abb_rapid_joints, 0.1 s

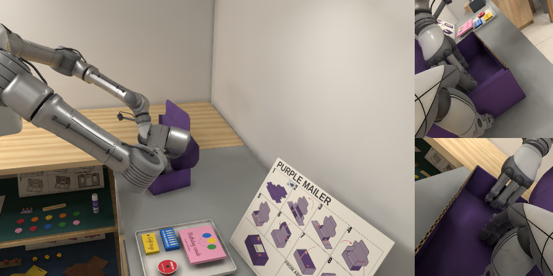R joints 42 32 -61 90 69 -51 -29, 592 -36 18, 1 1 -100, 15 99 1, 60, tips 12 13 134, 25 88 135, 6 89 135, -11 89 131. L joints 54 44 -77 89 101 -42 -56, 586 120 24, 0 -4 -100, 6 100 -4, 3, tips 18 -47 132, 24 -66 134, 6 -66 133, -11 -66 130. Torso joints 834. Base. Camera 4 -1251 817, 49 76 -43, 85 -52 3
T_ROB_R: MoveAbsJ [42.2,31.7,-60.8,90.0,68.8,-50.5,-28.6], vmax, fine, tool0;
T_ROB_R: g_MoveTo 59.9;
T_ROB_R: Set_thumb [12.4,12.7,133.9];
T_ROB_R: Set_index [24.9,88.4,135.5];
T_ROB_R: Set_middle [6.3,89.2,135.3];
T_ROB_R: Set_ring [-11.3,89.4,131.1];
T_ROB_L: MoveAbsJ [53.9,44.2,-76.6,88.7,101.3,-42.0,-55.9], vmax, fine, tool0;
T_ROB_L: g_MoveTo 3.1;
T_ROB_L: Set_thumb [18.1,-46.6,132.1];
T_ROB_L: Set_index [23.6,-65.8,133.6];
T_ROB_L: Set_middle [6.0,-66.1,132.8];
T_ROB_L: Set_ring [-11.0,-65.7,130.4];
Set_torso [833.6];
Set_base [0.0,0.0,0.0];

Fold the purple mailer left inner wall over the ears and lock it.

T_ROB_R: MoveAbsJ [42.4,32.3,-60.5,91.6,68.4,-51.6,-26.4], vmax, fine, tool0;
T_ROB_R: g_MoveTo 67.4;
T_ROB_R: Set_thumb [12.4,11.2,133.9];
T_ROB_R: Set_index [24.9,94.0,135.5];
T_ROB_R: Set_middle [7.3,98.3,136.3];
T_ROB_R: Set_ring [-11.3,93.4,131.1];
T_ROB_L: MoveAbsJ [53.5,43.2,-76.8,87.3,101.3,-41.9,-56.2], vmax, fine, tool0;
T_ROB_L: g_MoveTo 0.0;
T_ROB_L: Set_thumb [18.6,-53.6,129.1];
T_ROB_L: Set_index [23.1,-62.3,132.6];
T_ROB_L: Set_middle [6.0,-64.1,132.3];
T_ROB_L: Set_ring [-11.0,-64.7,130.9];
Set_torso [832.2];
Set_base [-0.1,-0.2,0.0];
